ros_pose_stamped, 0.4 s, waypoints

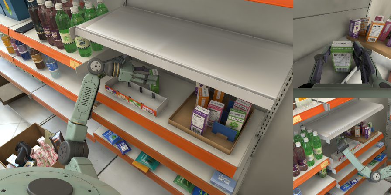R 832 -2 854, 33 -90 -29, -94 -34 -1, 59. Base. Camera 70 -172 1417, 72 19 -67, 22 -97 -4
pose: {position: {x: 0.8320, y: -0.0022, z: 0.8543}, orientation: {x: 0.656, y: -0.463, z: 0.489, w: 0.340}}
gripper: {position: 0.0589}
base: {forward: 0.0000, left: 0.0000, turn_left: 0.000}

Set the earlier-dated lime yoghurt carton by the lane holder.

pose: {position: {x: 0.8255, y: 0.0147, z: 0.8634}, orientation: {x: 0.657, y: -0.462, z: 0.489, w: 0.339}}
gripper: {position: 0.0600}
base: {forward: -0.0001, left: 0.0000, turn_left: 0.000}
